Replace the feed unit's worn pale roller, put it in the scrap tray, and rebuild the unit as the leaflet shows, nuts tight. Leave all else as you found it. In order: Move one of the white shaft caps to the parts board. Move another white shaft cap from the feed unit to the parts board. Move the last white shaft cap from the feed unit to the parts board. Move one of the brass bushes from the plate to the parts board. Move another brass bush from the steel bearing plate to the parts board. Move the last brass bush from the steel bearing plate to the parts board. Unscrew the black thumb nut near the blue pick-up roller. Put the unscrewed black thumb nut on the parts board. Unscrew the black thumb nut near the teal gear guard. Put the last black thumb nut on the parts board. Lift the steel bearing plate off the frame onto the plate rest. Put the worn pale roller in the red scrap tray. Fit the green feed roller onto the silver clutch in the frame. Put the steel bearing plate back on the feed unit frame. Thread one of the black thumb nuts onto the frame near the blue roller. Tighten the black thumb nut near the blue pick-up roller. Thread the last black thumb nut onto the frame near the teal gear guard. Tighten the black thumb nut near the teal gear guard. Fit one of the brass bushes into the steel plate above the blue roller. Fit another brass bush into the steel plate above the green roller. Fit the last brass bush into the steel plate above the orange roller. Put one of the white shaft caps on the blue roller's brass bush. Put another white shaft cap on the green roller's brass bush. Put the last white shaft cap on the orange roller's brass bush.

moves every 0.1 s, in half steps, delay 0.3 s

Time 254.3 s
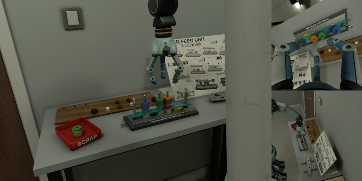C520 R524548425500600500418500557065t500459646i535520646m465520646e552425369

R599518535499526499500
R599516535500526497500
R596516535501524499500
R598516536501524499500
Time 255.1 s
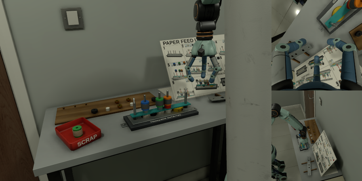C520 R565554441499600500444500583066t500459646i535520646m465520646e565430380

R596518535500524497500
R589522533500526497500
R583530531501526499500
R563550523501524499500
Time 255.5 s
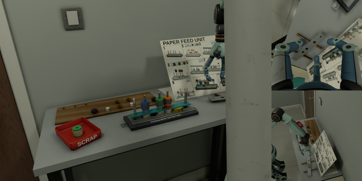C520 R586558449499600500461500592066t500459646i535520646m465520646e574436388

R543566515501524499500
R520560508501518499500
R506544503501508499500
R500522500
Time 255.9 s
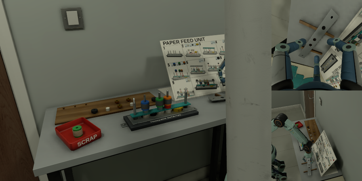C520 R604565456499600499479500598066t500459646i535521646m465520646e584444396

R499506499
R499500499
hold
R500502500
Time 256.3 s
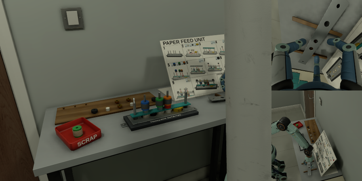C520 R607575457500600500487500599066t500459646i535521646m465520646e586450401

R500510500500502500500
R500518500
R499522499
R499522499
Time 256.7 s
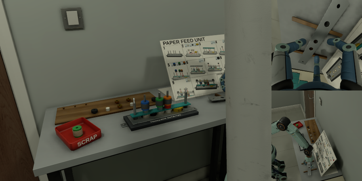C520 R607576457500600500487500599066t500459646i535521646m465520646e586450401

R500518497
R500512497
R500506497
hold
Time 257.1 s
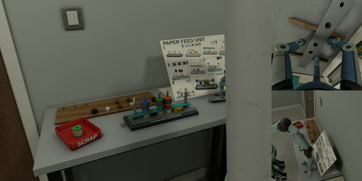C520 R606580457500600500488500599066t500459646i535521646m465520646e586453403

hold
Rt500505501i497498501m503498501
Rt500503502i497498500m502498501
Rt500503502m502497501
Rt500504501i498498500m503496501
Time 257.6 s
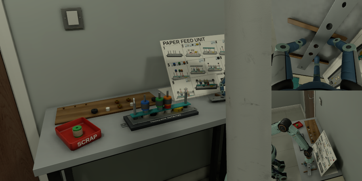C520 R606582457500600500488500599066t500459646i535521646m465521646e587454403

Rt500506500i497498500m503496500
Rt500507500i499499500m503496499
Rt500507500m501498499
Rt500507499i501500500m499501499
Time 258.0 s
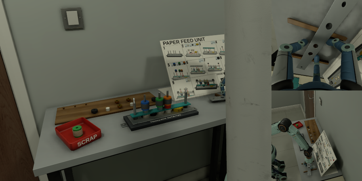C520 R606582457500600500488500599058t500464648i533519647m467518648e587454403

Rt500508498i502501500m498502499
Rt500510497m498503499
Rt500510497i502499500
Rt500510497i502497500m498499500
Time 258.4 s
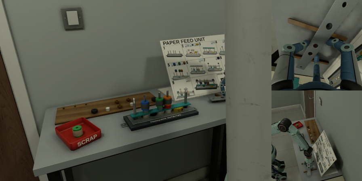C520 R606582456500600500488500599054t500470648i532519647m468518647e587454403

R500500500t500509497i501495500m499495500
R500498500i500494499m501494500
R500496500
R500488500
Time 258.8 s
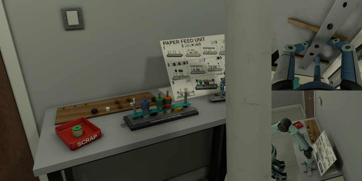C520 R606582457500600500488500599055t500474647i533521647m467523646e587454403

R500480500
R500470500
R500462500
R500458500
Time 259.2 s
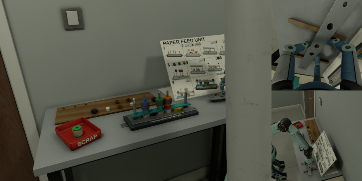C520 R606580457500600500488500599054t500474647i533521646m467522647e587453403

R500456500
R499456499500498500500
R494454497
R476446491499496501500
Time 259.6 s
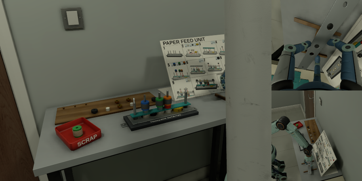C520 R606572457500600500488500599054t500474647i533521646m467522647e586449399

R454440485499494501500
R431450477500494500500
R417470472500494500500
R408480469
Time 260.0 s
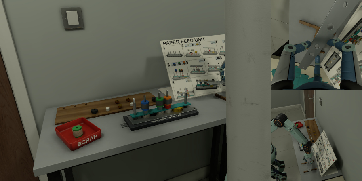C520 R603561455500600500485500599054t500474647i533521646m467522647e583443394

R404482468500496500500
R403484467499494501500
R403484467499494501500
R404484468499494501500
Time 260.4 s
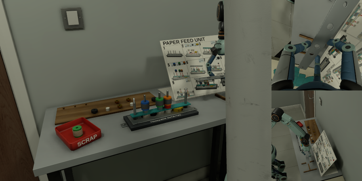C520 R585555449500600501482500598054t500474647i533521646m467522647e574434386

R404484468499494501500
R404484468499494501500
R405484467500494500500
R405482467500496500500
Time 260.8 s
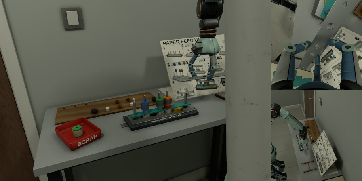C520 R563552441500600500477500597054t500474647i534521646m467522647e566429379

R404482468499496501500
R404484468499494501500
R408486469499494501500
R417490472500496503500
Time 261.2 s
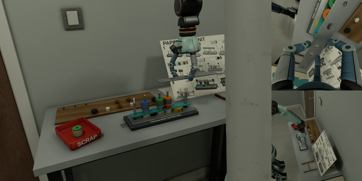C520 R540548432501600500473500596054t500474647i534521646m467522647e557426371

R428500477500496503500
R451524485499496501500
R471544493499496501500
R487546496
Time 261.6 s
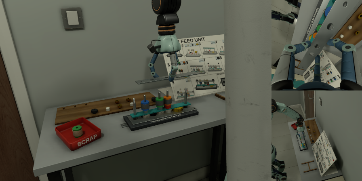C520 R524546426501600501470500595054t500474647i534521646m467522647e553425369

R497534497
R501518499
hold
hold
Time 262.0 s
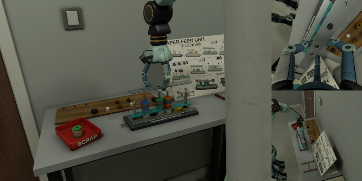C520 R518555424500600500468500595054t500474647i534521646m467522647e548428372

hold
R500500500
R500502497503500497500
R500506497
R499506499
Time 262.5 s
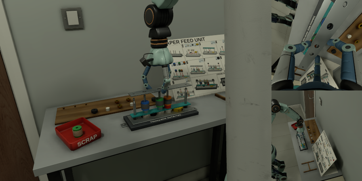C520 R518556424500600500468500595054t500474647i534521646m467522647e548429374

R500506500
R500506500
R500504500
R500502500
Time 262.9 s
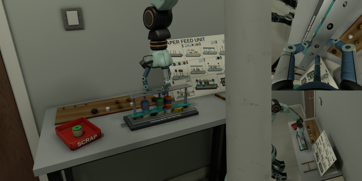C520 R518558424501600501468499595054t500474647i534521646m467522647e547429374

R500502500
R500504500
R500504500
R500504500
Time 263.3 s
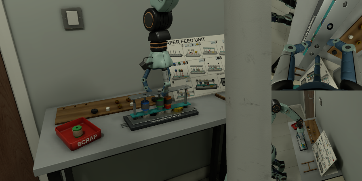C520 R518559424501600501468499595054t500474647i534521646m467522647e546430375

hold
R500502500
R500502500
hold
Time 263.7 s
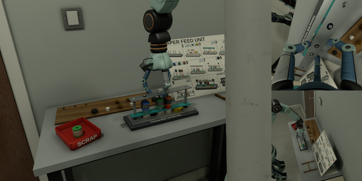C520 R518560424501600501468499595054t500474647i534521646m467522647e546431375

R500500500
R500500500500502500500
hold
R500498500500500500500
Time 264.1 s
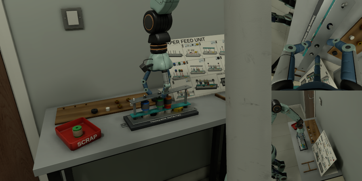C520 R518560424501600501468499595054t500474647i534520646m467522647e546431376

Rt500506500i498501501m500498500
Rt500501501m500501500
Rt500499501
Rt500499500i500501500
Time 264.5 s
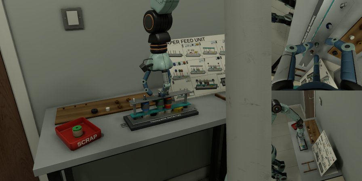C520 R518560424501600501468499595046t500481645i534516646m467517646e546431376

hold
R500502500t500482500m499501500
R500500500500498500500t500479500i503502500m497502500
R500490500500496500500
R500474500
R497458500500496500500t500498500
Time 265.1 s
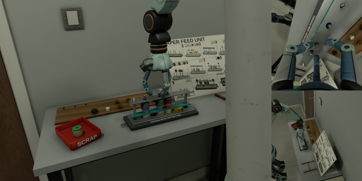C520 R518560424501600501468499595050t500476647i533519647m467519646e546431376

R490446502500486500500
R476452505499478499500
R452474510499474499500
R434500515499472499500
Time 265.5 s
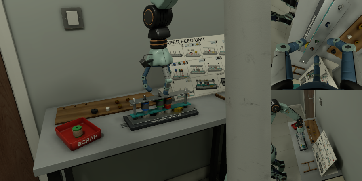C520 R518555424501600501466499594065t500459646i535520647m465520646e548428373

R417516519499468501500
R406522519499466501500
R402524521499466501500
R402524521500466500500
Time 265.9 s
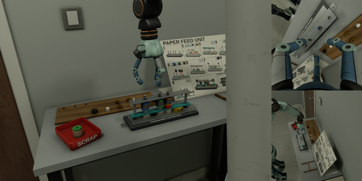C520 R509549425502600501449500586066t500459646i535520647m465520646e545429372

R402524521501466501500
R402524521500466503500
R402524521500466503500
R402526521500466503500
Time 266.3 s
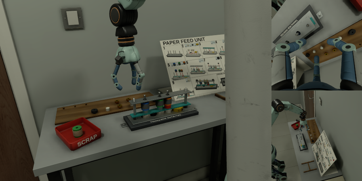C520 R487554429502600500428501570066t500459646i535521647m465520646e533438379

R407528520500468503500
R417536519500466503500
R433552514501466501500
R454560509501468501500
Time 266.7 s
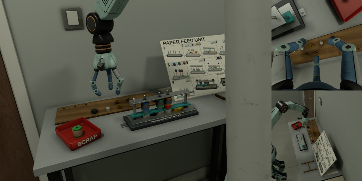C520 R466559433501600500413501549066t500459646i535521647m465520646e520451383

R476552505500476503500
R494536503500486503500
R501518501
hold
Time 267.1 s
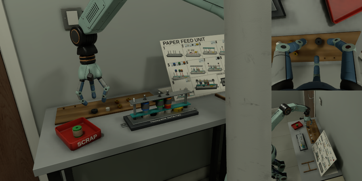C520 R450569436501600500403501525066t500459646i535521647m465520646e510467387

hold
R500504500t500503500i497498500m503499500
R500508500t500512500i489494500m510494500
R500512500m510494500
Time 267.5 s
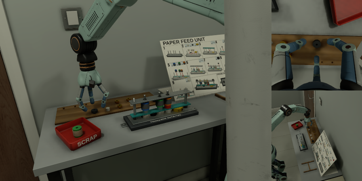C520 R450574436500600500402500519066t500459646i535521647m465520646e509470388

R500512500t500502500i498499500m501499500
R500510500t500504499i494496498m506497499
R500508500t500503500i497498500m503498500
R500510500t500504499i495497499m504498499
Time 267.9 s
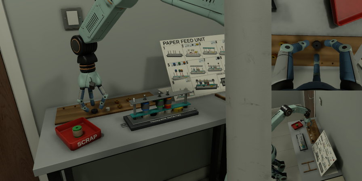C520 R450577436500600500402500519046t500469646i526516647m473516646e508471388

R500512500t500506499i492496498m507496498
R500512500t500501500i499499500m501499500
R500510500t500503500i496497499m505497499
Rt500498501i504502501m498501501
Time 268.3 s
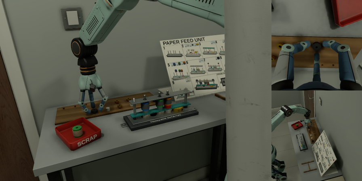C520 R450578436500600500402500519039t500472646i523513646m476514646e508472388

hold
Rm497502501
Ri502501501
Rt500504501i497498501m503498501
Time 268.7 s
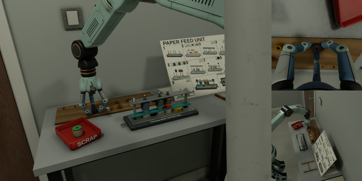C520 R450580436500600500402500519034t500474646i521512646m479512645e508473389

Rt500504500
R499500501t500505500i495498500m504498500
Rt500506500i495497500m505497500
Rt500505500i495497500m505497500
Rt500505500i495497500
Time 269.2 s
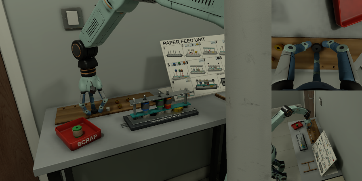C520 R450580436500600500402500519033t500475647i522512647m479512647e508473389

Rt500502499i498499499m502499499
Rt500506497i492495496m508496496
Rt500511494i486492492m514492492
Rt500514493i483490490m517490490
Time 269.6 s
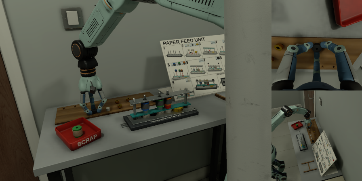C520 R449580436500600500402500519024t500480647i518510648m482510647e507473389

R500498500t500513494
R500484500
R503466500500494500500m516491492
R506446497500470500500
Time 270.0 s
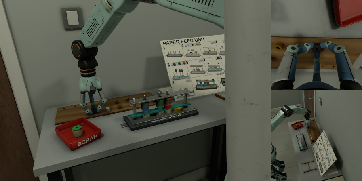C520 R449580436500600500402500519022t500482646i516510646m483510646e507473389

R512434492499444499500
R529432483499422499500
R549438474499408499500
R565448465500404500500
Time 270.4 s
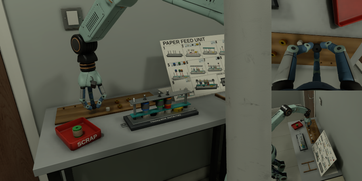C520 R450573436499600500400499510021t500482646i516510646m483510646e509469387

R575456458500404500500
R579460453500404497500
R580462455500404497500
R580462457499402499500
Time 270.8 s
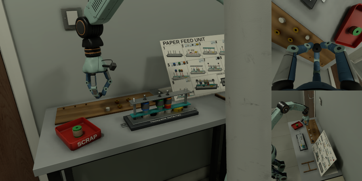C520 R460560431499600500415499447021t500482646i516510646m484510646e517453383

R578462457499404499500
R569468461499414499500
R558480467500420497500
R544508476500418497500
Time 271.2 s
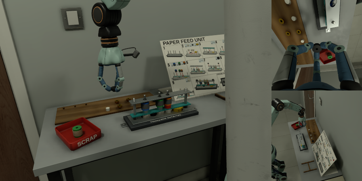C520 R478551422499600501472500404021t500482646i516510646m484510646e530437375

R529534483499420499500
R515540492499448499500
R504534498499482499500
R501520499499496499500
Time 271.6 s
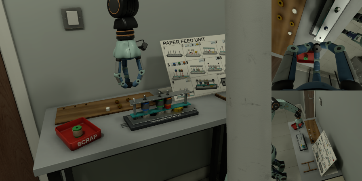C520 R491548415499600501535501406021t500482646i516510646m484510646e539429368

hold
R500500500
hold
hold
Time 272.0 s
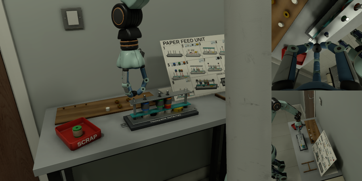C520 R493555414500600499556500417021t500482646i516510646m484510646e537431371

R500504500
R500508500
R500508500
R500506500
R500504500
hold
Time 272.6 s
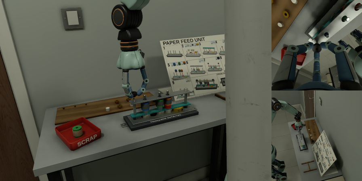C520 R493556414500600499556500417021t500482646i516510646m484510646e537432371

R500504500
hold
R500504500
R500504500
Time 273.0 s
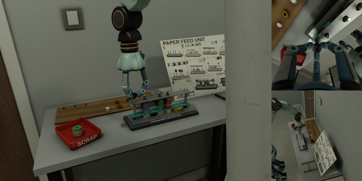C520 R493557414500600499556499417021t500482646i516510646m484510646e536432372

R500506500
R500506500
R500506500
R500506500
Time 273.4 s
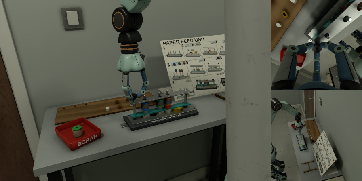C520 R493558414500600500556500417021t500482646i516509646m484510646e536432372

R500506500
R500506500
hold
R500500500
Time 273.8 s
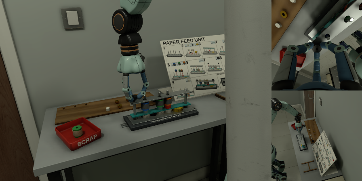C520 R493559414500600499556499417021t500482646i516509646m484510646e535433373

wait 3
Rt500512495m515490491
hold
hold
R497500500501528501500
R497500500501574501500
R500500500500602500500
